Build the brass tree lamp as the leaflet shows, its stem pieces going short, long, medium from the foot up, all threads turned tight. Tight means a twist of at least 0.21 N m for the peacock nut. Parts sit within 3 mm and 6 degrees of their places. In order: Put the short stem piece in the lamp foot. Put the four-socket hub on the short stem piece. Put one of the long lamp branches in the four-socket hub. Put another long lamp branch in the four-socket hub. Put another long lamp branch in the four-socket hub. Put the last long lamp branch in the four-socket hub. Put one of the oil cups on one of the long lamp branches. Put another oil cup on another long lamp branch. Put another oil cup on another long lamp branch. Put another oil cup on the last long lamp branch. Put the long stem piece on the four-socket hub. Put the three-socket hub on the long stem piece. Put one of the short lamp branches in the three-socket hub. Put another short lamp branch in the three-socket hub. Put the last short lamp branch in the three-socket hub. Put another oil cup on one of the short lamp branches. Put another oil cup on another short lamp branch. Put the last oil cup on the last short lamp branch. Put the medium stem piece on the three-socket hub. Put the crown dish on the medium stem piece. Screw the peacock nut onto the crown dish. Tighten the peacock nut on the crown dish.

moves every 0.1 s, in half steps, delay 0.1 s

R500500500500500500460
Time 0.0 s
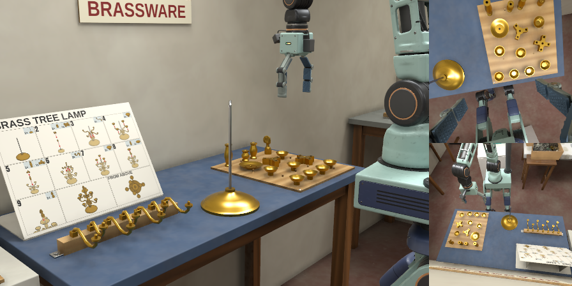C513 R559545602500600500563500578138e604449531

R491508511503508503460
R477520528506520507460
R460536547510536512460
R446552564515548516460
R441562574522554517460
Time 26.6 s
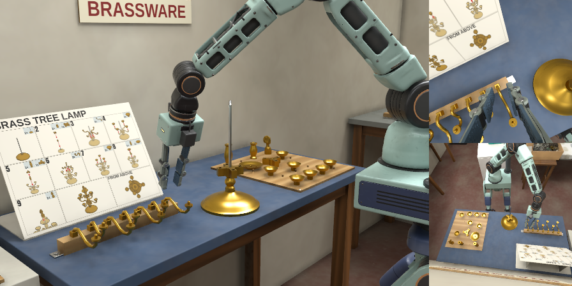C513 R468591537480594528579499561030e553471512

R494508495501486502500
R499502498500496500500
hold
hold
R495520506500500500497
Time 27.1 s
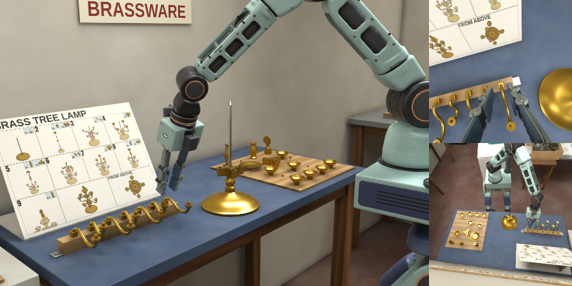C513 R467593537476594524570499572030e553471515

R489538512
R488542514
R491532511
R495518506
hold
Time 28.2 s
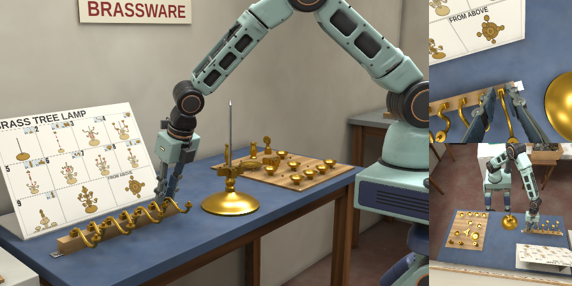C513 R465602539476594524570499572014e548476515

hold
hold
R500498500
R500486500
R502474499
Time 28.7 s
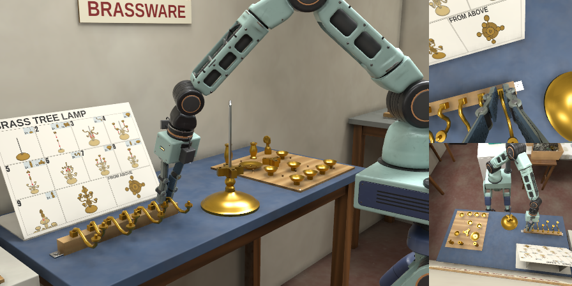C513 R465601539476594524570499572013e548476516

R502468499
R502468499500498500500
R500470500500482500500
R499472502500466500500
R498474507498454499500
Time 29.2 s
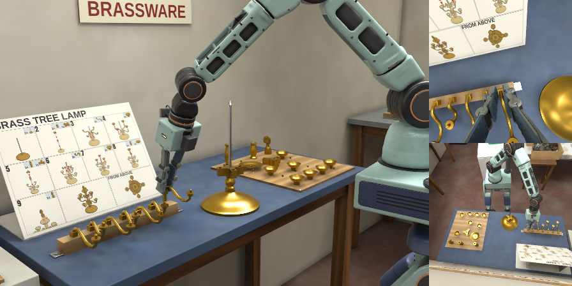C513 R465593539474594522563499578013e552472517

R498470509498446499500
R498466513499440498500
R498464515499438498500
R499464519500436500500
R502462522500434500500
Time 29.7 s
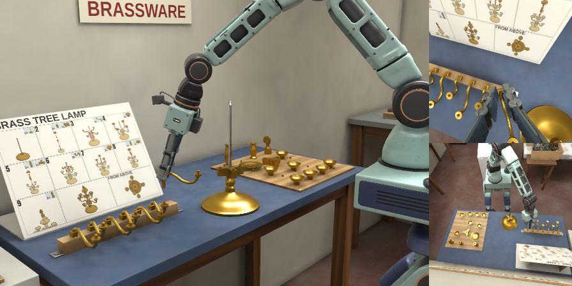C513 R465585542467594505515500599013e559468534

R507464523499434498500
R512468526499434498500e528518588
R515470529499436498500e526522582
R519474530500438500500e522522567
R527478527500438500500
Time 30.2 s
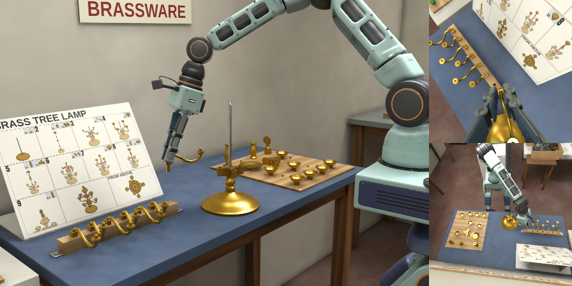C513 R468575550471594484451500587013e569472559

R534482530500438500500
R539486532499436498500
R545492531501434498500
R550496527502434499500
R555498525502434499500
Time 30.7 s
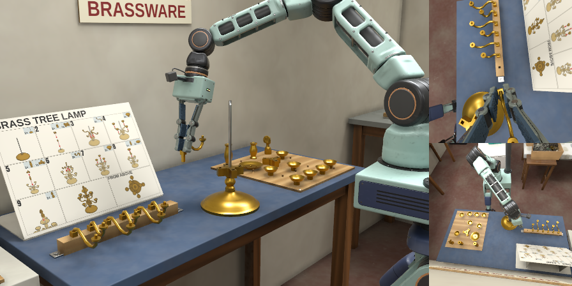C513 R480571558485595471411500545013e574478571

R560502526502434499500
R563506523502434499500
R567510522502438499500
R566510520499442498500
R555506517499454498500
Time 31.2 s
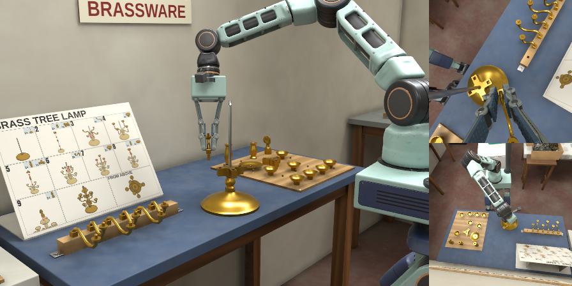C513 R497573564503595468401499488013e579482578

R539504511502470499500
R520500504502484499500
hold
R500500500
hold
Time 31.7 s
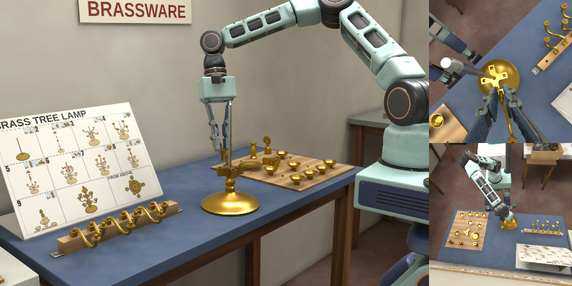C513 R502573566508595469404499473013e581482579

hold
hold
hold
R498500501
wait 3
R502500499
R508502498
R510502497501500502500
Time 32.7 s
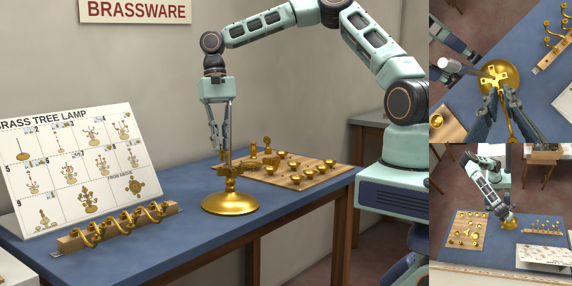C513 R502573566508595469404499473013e581482579

R510502499
R510502499
R510504497
R508506498
R506508498
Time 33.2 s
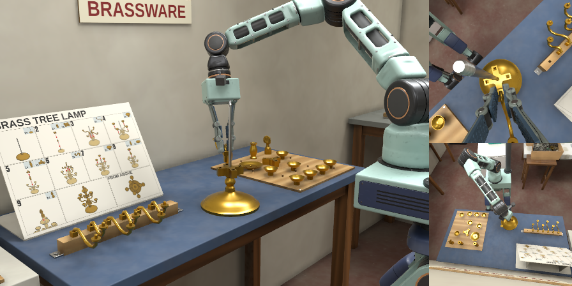C513 R505574565507595470404498473013e583480579

R504508499
R502508499
R501508502
R500508500
R500508500
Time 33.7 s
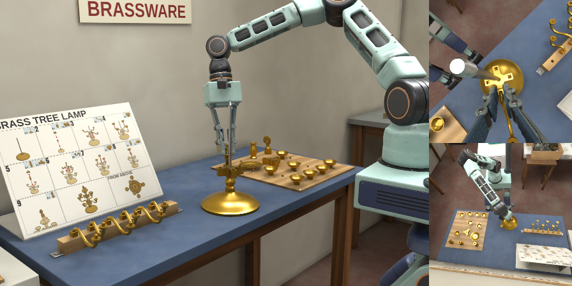C513 R506577565507595470404499473013e583481580

R500510500
R500510500
R500510500
R500510500
R500510500
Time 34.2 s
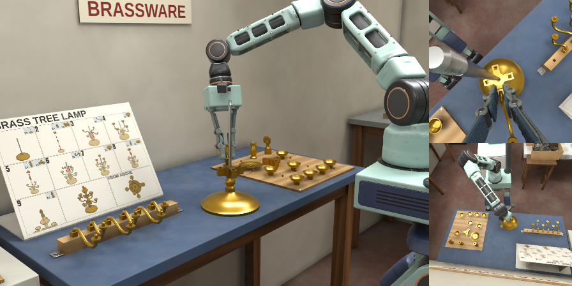C513 R506579565507595470404499473013e583482580

R500508500
hold
hold
R500500500
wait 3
R500500500500500500514
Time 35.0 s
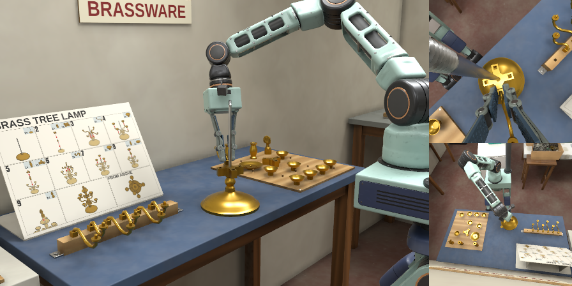C513 R506581565507595470404499473013e582482581

hold
hold
hold
R499492502
R498472509
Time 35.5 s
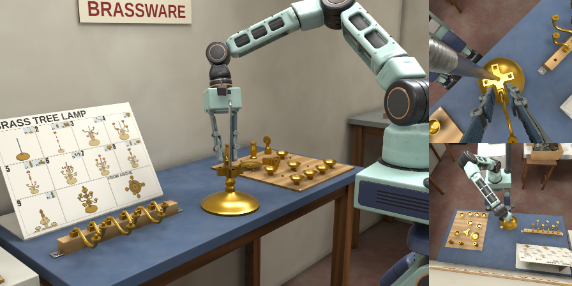C513 R506580565507595470404499473027e583482581

R493458511501504502500
R482468503500512500500
R473484493498518501500
R460494485498526501500
R449496476500536500500
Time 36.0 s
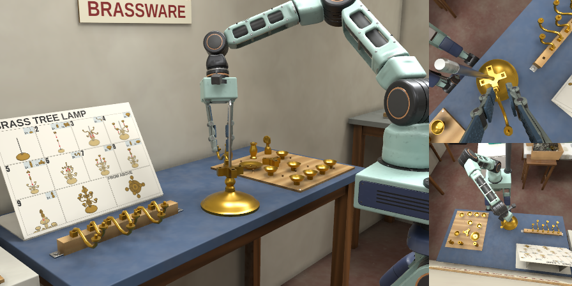C513 R500573565502595468401498486027e582480578

R430500462499550498500
R417506452498560501500
R412514443498568501500
R419522439500568500500
R426530432501570502500
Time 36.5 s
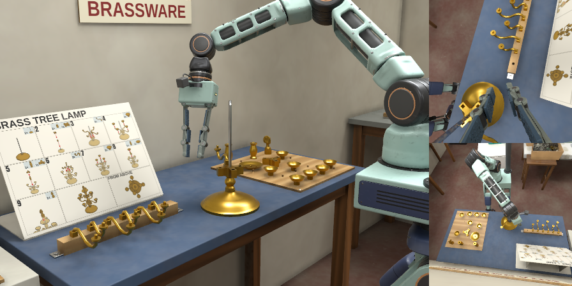C513 R481575554489595469406500534027e573479572

R435534428501570502500
R449536426499568502500
R461534432499560502500
R474524449501544502500
R486512467501528502500
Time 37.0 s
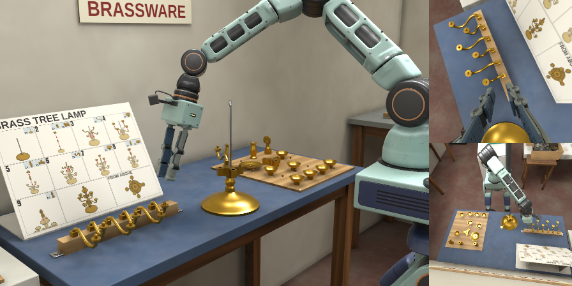C513 R465585534473595482444500583027e561475553

R495504485
R501502496500504500500
R500500500
hold
R500496500
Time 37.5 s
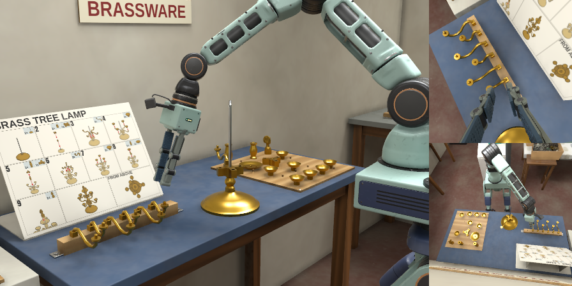C513 R465586532472595484449500586027e560474550

R500488500e502490506
R500472500e500474506
R500458500e501460504
R500448500e504454499
R500450500e504454499
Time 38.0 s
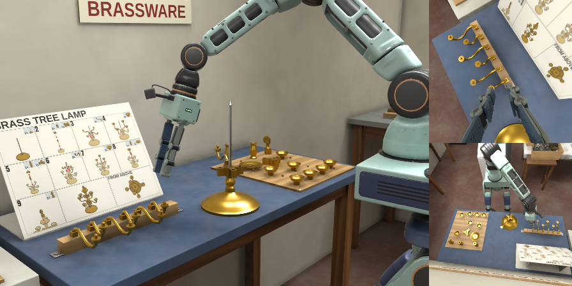C513 R465577532472594484449500586027e561466551

R500456500e500458500
R500460500e500460500
R500462500e500460500
R500464500e498462501
R500474500e494464502
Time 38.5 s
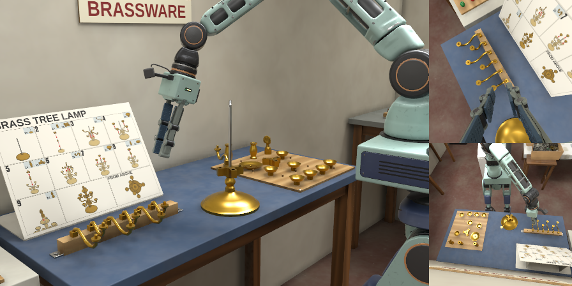C513 R465566532472595484449500586028e561457551

Re496480501
hold
hold
hold
hold
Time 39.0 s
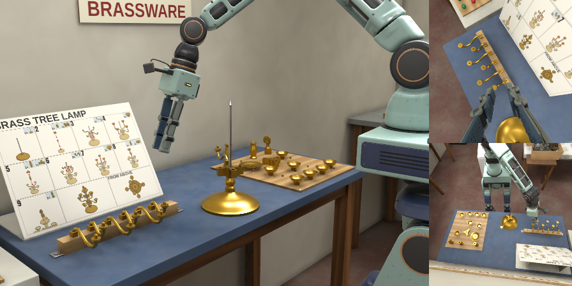C513 R465564532472595484449500586027e560452551

R492506494498512501500
R486516488498526501500
R482530480500542500500
R477540480500552500500
R477544478500558500500
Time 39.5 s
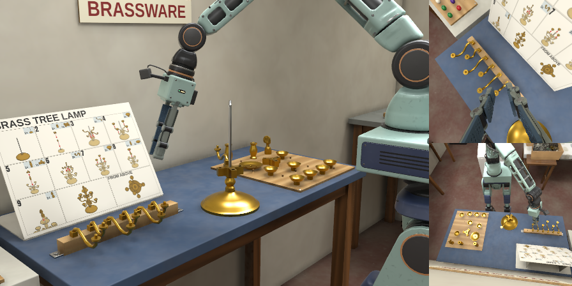C513 R461570528468594491475500597027e555453542

R475546480501562502500
R478546482501562502500
R478546482501562502500
R479544485501562502500
R481546485501562502500
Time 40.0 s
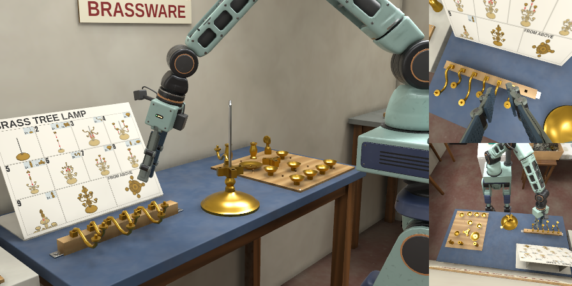C513 R456582524468594508526500597027e546457523

R484544488501558502500
R486540489500554500500
R491532492500542500500
R494522495501528502500
R499510498501514502500
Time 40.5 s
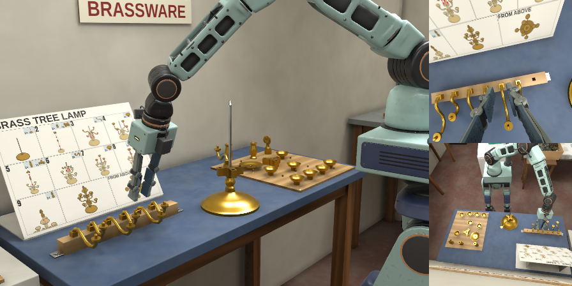C513 R452592521475594522566500575027e538468504

R499504498
hold
hold
R496518507
R491536513
R489542514501500498500
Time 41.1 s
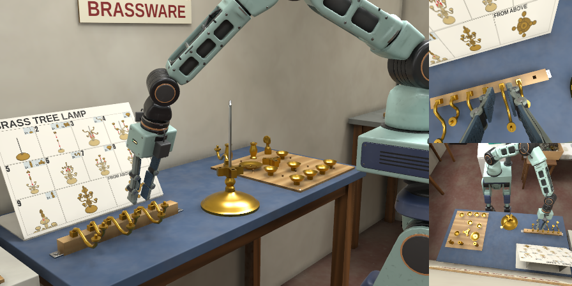C513 R451594521475594524569500572028e537471502

R492534507
R497520503
hold
hold
hold
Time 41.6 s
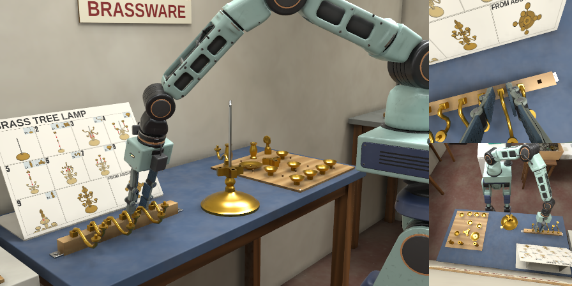C513 R450602524476594524569499572027e533477502

R499500498500500500473
hold
R500500500
hold
hold
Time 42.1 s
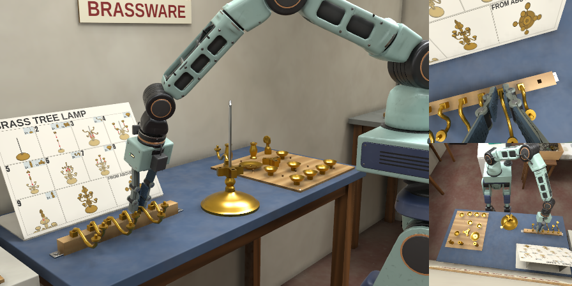C513 R450602523476594524569499572014e533477502

hold
R500496500
R500486500
R500474500
R500468500
R504466501
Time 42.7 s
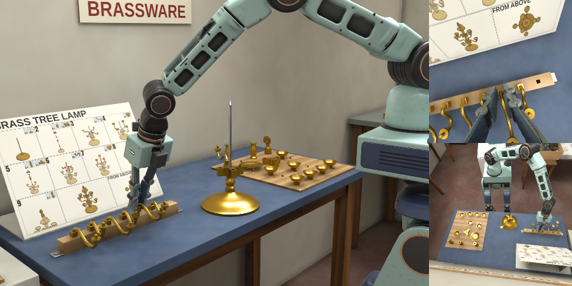C513 R450598523476594524569499572013e535474503

R519464507500504500500
R539458518500508500500
R562452527498510501500
R581448534498514499500
R591450540499518496500
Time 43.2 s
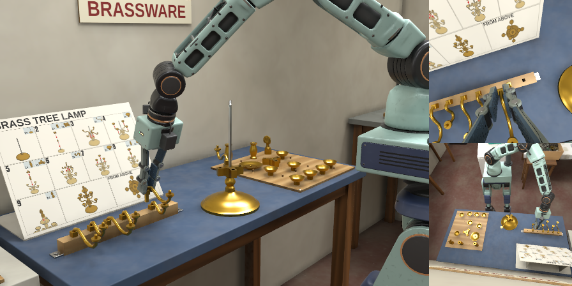C513 R458588527476594525572500569013e541464503

R595452540499520496500
R602456541499522496500
R604460542499524496500
R604466542499528496500
R602474543499530496500
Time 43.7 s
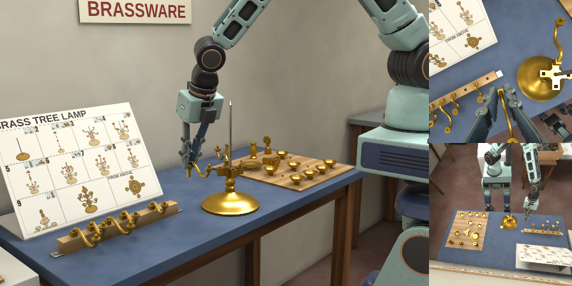C513 R487575538483595528585500552013e561444505

R599482546499530498500
R593488545499530498500
R571494535499524496500
R547498526499518496500
R523500514499510498500
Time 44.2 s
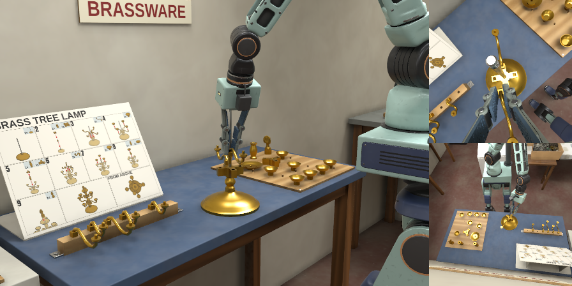C513 R510571549491595530595500530013e571437507

hold
hold
R500500500
R500500500
R498504499
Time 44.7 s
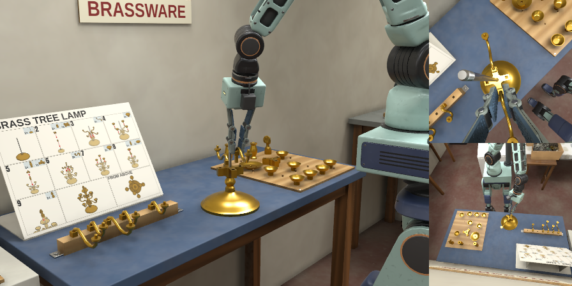C513 R512571550492595530596499527013e571437507

R496508499
R494510500
R493508498
R493508498
R495510497501500502500
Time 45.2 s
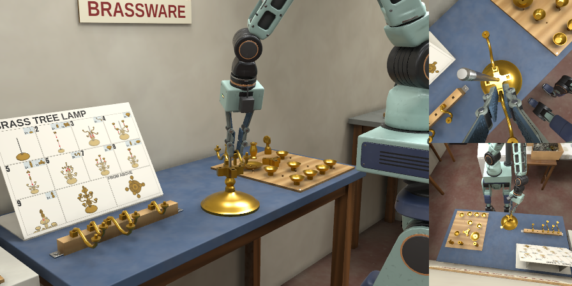C513 R510573549492595530596499527013e569439507

R498510499
R498510499
R500508500
R500508500
R500508500
